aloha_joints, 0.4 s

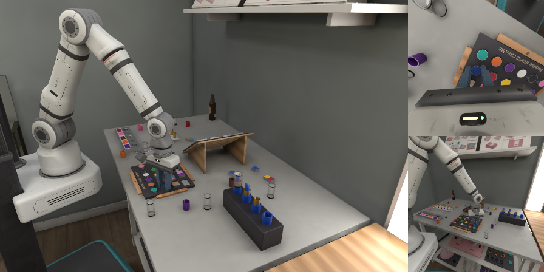R joints 61 23 123 0 34 108, 271 -374 22, 0 0 -100, -21 98 0, 23. Torso joints 438. Base. Camera -196 -1058 567, 63 66 -40, 72 -69 1
[1.057, 0.401, 2.148, -0.001, 0.591, 1.879, 0.21, 0.438, 0.000, 0.000, 0.000]

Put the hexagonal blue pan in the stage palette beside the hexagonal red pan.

[1.056, 0.402, 2.148, -0.002, 0.591, 1.879, 0.35, 0.438, 0.000, 0.000, -0.001]
